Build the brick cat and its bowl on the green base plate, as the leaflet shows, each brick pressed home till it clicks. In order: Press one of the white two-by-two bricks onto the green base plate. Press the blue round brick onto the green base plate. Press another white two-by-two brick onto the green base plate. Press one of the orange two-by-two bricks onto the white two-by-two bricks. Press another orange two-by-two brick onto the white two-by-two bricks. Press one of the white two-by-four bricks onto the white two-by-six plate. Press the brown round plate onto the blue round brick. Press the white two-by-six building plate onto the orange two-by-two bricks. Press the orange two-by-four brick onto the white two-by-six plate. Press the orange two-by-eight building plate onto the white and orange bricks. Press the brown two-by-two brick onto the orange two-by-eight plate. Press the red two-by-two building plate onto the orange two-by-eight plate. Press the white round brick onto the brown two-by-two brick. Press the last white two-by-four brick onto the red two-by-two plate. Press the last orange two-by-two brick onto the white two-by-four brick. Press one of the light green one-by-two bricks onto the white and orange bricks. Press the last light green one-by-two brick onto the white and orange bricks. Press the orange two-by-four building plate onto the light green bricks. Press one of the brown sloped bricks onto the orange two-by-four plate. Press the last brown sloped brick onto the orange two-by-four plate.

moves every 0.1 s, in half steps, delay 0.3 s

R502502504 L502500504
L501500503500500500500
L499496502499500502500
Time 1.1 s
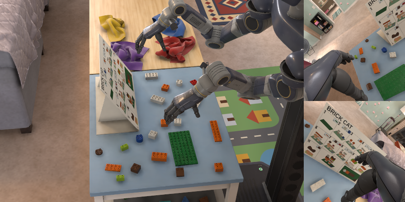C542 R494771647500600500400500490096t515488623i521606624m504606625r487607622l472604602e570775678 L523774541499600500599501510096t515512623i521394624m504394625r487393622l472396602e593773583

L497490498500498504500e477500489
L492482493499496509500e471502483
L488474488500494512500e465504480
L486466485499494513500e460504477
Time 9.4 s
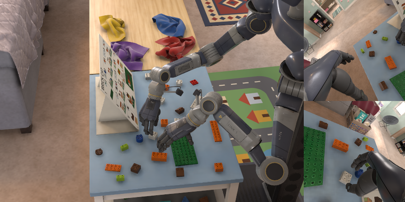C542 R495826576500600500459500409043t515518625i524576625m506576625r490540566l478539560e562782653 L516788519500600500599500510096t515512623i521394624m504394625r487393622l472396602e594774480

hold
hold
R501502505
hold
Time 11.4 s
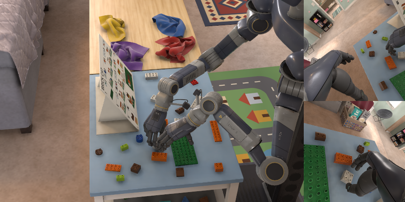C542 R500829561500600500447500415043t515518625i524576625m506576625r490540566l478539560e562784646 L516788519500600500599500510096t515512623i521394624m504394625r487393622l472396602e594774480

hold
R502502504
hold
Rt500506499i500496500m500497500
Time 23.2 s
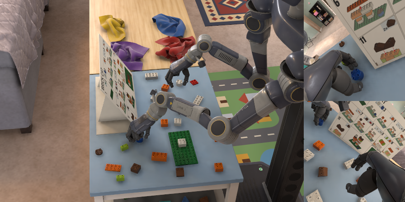C542 R525811635500600500400500490043t515517624i523576625m506576625r490540566l479539560e616798629 L480834571500600500597500524039t515480624i524427626m506426625r490459566l478460560e559772523

L501502503t500496500i500505500m500504500
Lt500501500i500501500m500504500
Lm500504501
Lm500504501
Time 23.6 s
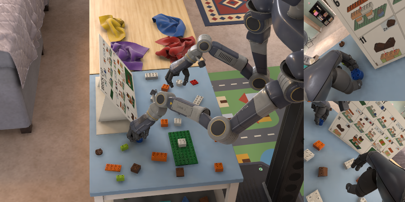C542 R525811635500600500400500490043t515517624i523576625m506576625r490540566l479539560e616798629 L480834571500600500597500524029t515476624i524432626m506431625r490459566l478460560e559772523

Lt500494499i500504499m500501499
Lt501485497i499508498m500504497r500500498l501500498
Lr500500497
R499500509500494500500 L503490502500502500500t501484496i499508498m500506498l501500497
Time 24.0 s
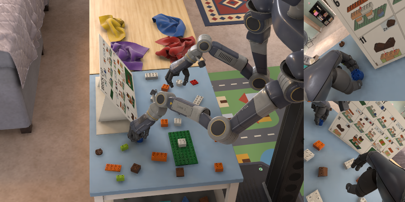C542 R525811635500600500400500490043t515517624i523576625m506576625r490540566l479539560e616798629 L480834571500600500597500524029t515477624i524433626m506435626r490459566l478460560e559772523

R495494516500486500500 L510472503500508500500t502482495i499510497m500508497r500500497
R488494525500472500500 L524464507500522500500t502481495r500500497l500500498
R481504537500456500500 L547470511500542500500t502481495i498511497m500509497r500500497l500500498e529514427
R478510545500446500500 L561480515501556498500t502479494i498512497r500500497l500500498
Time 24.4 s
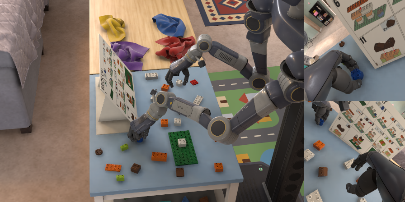C542 R524811635500600500401500488043t515517624i523576625m506576625r490540566l479539560e615798630 L480833571500600500597500523025t515474624i524434625m506435625r490459564l479460557e559772523

R477512547500444500500 L565490515501562498500t503476492i498513496m500511496r500500497l500499498
R476514546500444500500 L567494516500562500500t503474491i498514495m499512495l500499498
R476514546500444500500 L567496516500562500500t503472490i497515495r500499498l500499498e541504434
R476516546500444500500e448480565 L567498516501562498500l500499498e533492436
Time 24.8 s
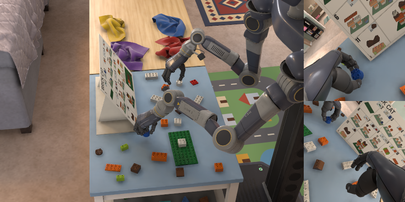C542 R520811642500600500409500459043t515517624i523576625m506576625r490540566l479539560e605799638 L489827573500600500600500494024t515474624i524434625m506435625r490460560l479460555e564774512

R474524548500444500500 L565498515501562498500t503473491m500512495r499499498e525488441
R479538543500450500500 L565498515498562499500e521482445
R484552532500460500500 L566498513498560499500e515478451
R490556522502474501500 L566498513501560498500r500498499l500500499
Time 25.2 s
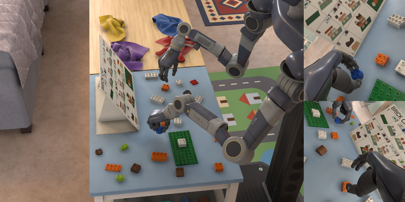C542 R515814652500600500435500424043t515517624i523576625m506576625r490540566l479539560e593796653 L504825576500600500586500449024t515473624i523434625m505435625r490459558l478459552e571775500

R497544510 L566498513501562498500
R500528504 L564502514501560498500
L557512513501554498500
L544522512498542499500
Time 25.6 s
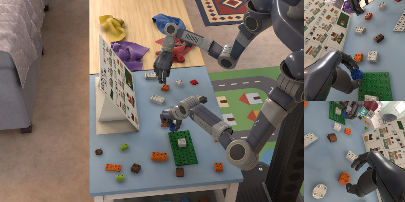C542 R511823659501600500461501408043t515517624i523576625m506576625r490540566l479539560e585792661 L518824578500600500554500416024t515473624i523434625m506435625r490458556l478458551e572771493

L524530507498524499500
L510526503
L503514502
hold
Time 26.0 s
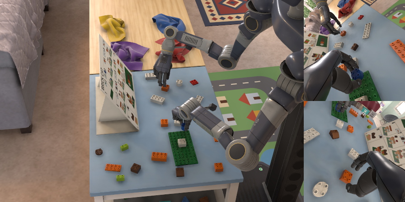C542 R511827659500600501462501408043t515517624i523576625m506576625r490540566l479539560e586792661 L531827581500600500514500401024t515473624i523434625m506435625r490457556l478458551e571769492

L501502503500500500500
hold
hold
L501500503
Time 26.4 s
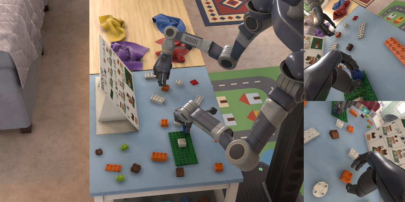C542 R511827659500600501462501408043t515517624i523576625m506576625r490540566l479539560e586792661 L532830581500600500513500401024t515473624i523434625m506435625r490457556l478458551e571770492

hold
R500504500
hold
R499502502
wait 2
R501504503 L502508501e514498485
L501516498
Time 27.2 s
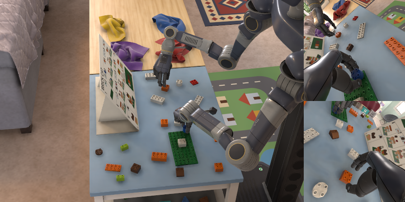C542 R510827659500600501462501408043t515517624i523576625m506576625r490540566l479539560e586792661 L532830581500600500513500401024t515473624i523434625m506435625r490457556l478458551e571770492

L501516498
L502512501
L501508503
hold
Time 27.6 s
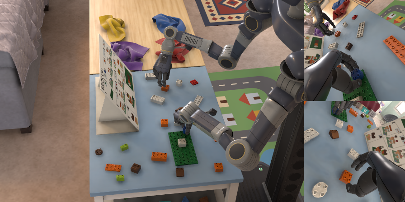C542 R510827659500600501462501408043t515517624i523576625m506576625r490540566l479539560e586792661 L532832580500600500513500401024t515473624i523434625m506435625r490457556l478458551e572770492

hold
L501502503
L498500503
L498502503
L501506503
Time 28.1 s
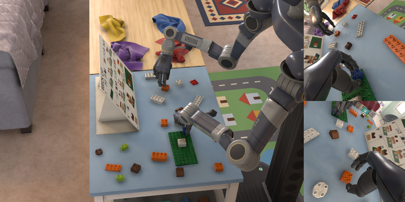C542 R511827659500600501462501408043t515517624i523576625m506576625r490540566l479539560e586792661 L532832580500600500513500401024t515473624i523434625m506435625r490457556l478458551e572770492

L502510504
L502514504
L502518501
L502522501
